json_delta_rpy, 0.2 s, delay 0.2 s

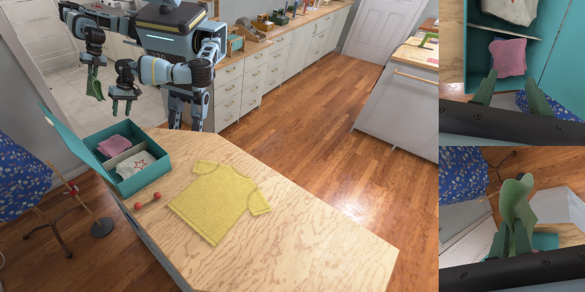R 406 -246 278, 39 -15 -91, -85 32 -42, 10. L 527 46 227, 40 -14 -91, 85 -32 42, 45. Base. Camera 1063 804 818, -64 -31 -70, -44 90 0

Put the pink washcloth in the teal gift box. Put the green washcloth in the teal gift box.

{"right": {"position": {"x": 6.9, "y": 8.8, "z": -0.1}, "grip": 0.07}, "left": {"position": {"x": 0.5, "y": 9.1, "z": 2.3}}}
